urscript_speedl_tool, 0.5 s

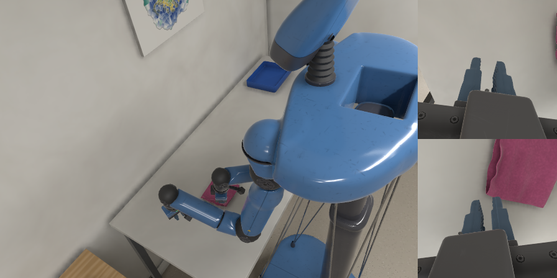R -135 1189 869, -11 96 24, 8 -23 97, 15. L -318 1145 775, -6 97 24, 82 -9 56, 20. Base. Camera 2086, -11 68 73, 99 16 0

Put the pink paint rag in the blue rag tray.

speedl(in_tool([-0.003, 0.070, 0.017, 0.12, -0.04, 0.19]), a=5) # right
rq_move(161) # right
speedl(in_tool([0.000, 0.000, 0.000, 0.00, 0.00, 0.00]), a=5) # left
rq_move(202) # left
set_base([0.000, 0.000, 0.000])
